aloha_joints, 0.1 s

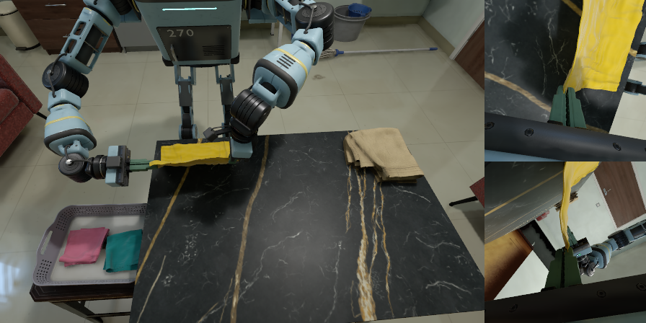R joints 86 33 -68 56 -23 71 94, 604 -125 860, -2 100 -5, -95 0 30, 2. L joints 126 21 -108 67 -65 73 -48, 609 108 876, -8 -21 -97, -100 -1 9, 2. Torso joints 375. Base. Camera 1047 96 1471, -58 5 -81, 8 100 1
[2.202, 0.358, -1.887, 1.173, -1.137, 1.282, -0.834, 0.02, 1.495, 0.577, -1.181, 0.980, -0.397, 1.231, 1.648, 0.02, 0.375, 0.000, 0.000, 0.000]

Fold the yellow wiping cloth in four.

[2.175, 0.311, -1.877, 1.056, -1.132, 1.305, -0.895, 0.02, 1.528, 0.499, -1.184, 0.819, -0.402, 1.305, 1.626, 0.00, 0.375, 0.000, 0.000, 0.000]
